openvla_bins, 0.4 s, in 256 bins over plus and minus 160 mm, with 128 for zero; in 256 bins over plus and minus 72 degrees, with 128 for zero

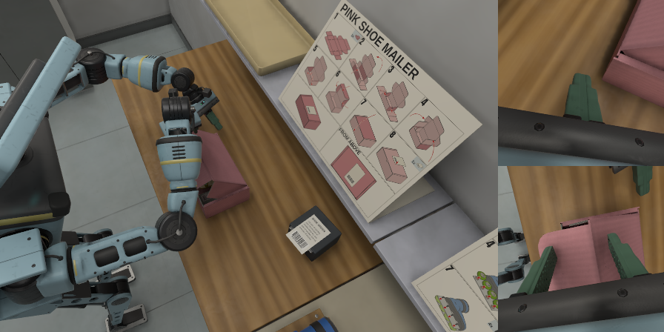R -207 -99 1127, -9 22 97, 88 -44 18, 66. L -113 -147 1314, 56 75 36, -72 65 -23, 0. Base. Camera 1905, 0 -55 -84

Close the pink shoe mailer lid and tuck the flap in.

128 128 128 128 128 128 153 153 152 133 132 134 145 0 128 128 128
